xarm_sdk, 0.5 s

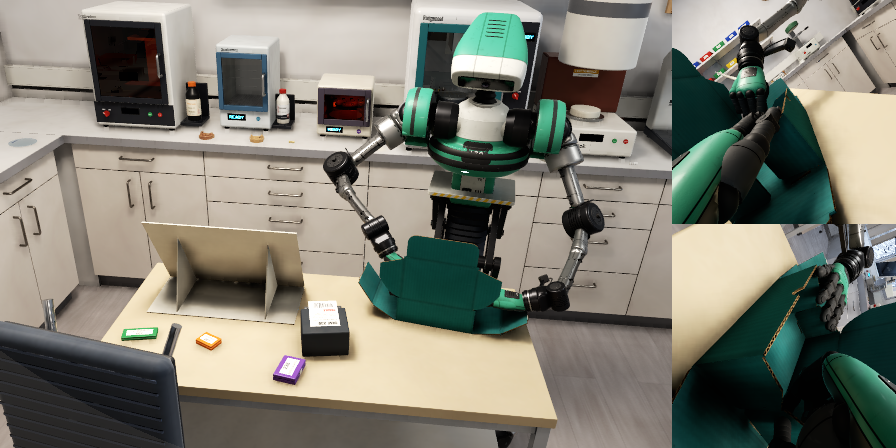R 503 -144 880, 47 1 -88, -2 100 0, 0, tips 18 37 106, 19 51 108, 6 45 63, -10 43 56, -22 42 51. L 460 77 847, -1 -51 -86, -1 86 -51, 28, tips 53 -106 73, 27 -143 97, 4 -154 102, -18 -145 97, -39 -121 88. Base. Camera 1912 16 1818, -87 -22 -45, -26 96 3
right.set_servo_cartesian([502.5, -144.3, 880.1, -179.9, 28.0, -179.0])
right.set_gripper_position(0)
right.move_thumb(18.3, 36.9, 105.9)
right.move_index(19.2, 50.8, 107.8)
right.move_middle(6.1, 44.6, 63.0)
right.move_ring(-10.4, 43.0, 55.8)
right.move_little(-22.0, 41.6, 50.8)
left.set_servo_cartesian([460.3, 76.9, 847.4, -149.1, -1.1, -179.8])
left.set_gripper_position(247)
left.move_thumb(53.2, -105.6, 72.9)
left.move_index(26.8, -143.4, 96.8)
left.move_middle(3.9, -153.7, 102.2)
left.move_ring(-17.8, -145.0, 97.3)
left.move_little(-38.9, -120.9, 88.0)
base.move(0.0, 0.0, 0.0)

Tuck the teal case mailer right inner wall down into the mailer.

right.set_servo_cartesian([501.6, -143.3, 874.9, -179.9, 27.5, -178.9])
right.move_thumb(20.7, 56.2, 94.6)
right.move_index(23.7, 32.9, 93.8)
right.move_ring(-10.7, 43.3, 55.6)
right.move_little(-21.6, 41.6, 50.8)
left.set_servo_cartesian([458.0, 74.2, 834.4, -149.5, -5.8, -183.3])
left.set_gripper_position(279)
left.move_thumb(56.0, -102.7, 76.9)
left.move_index(27.0, -143.0, 96.9)
left.move_middle(4.0, -153.7, 102.2)
left.move_ring(-17.8, -145.2, 97.1)
left.move_little(-41.0, -121.7, 85.5)
base.move(0.0, 0.1, 0.0)
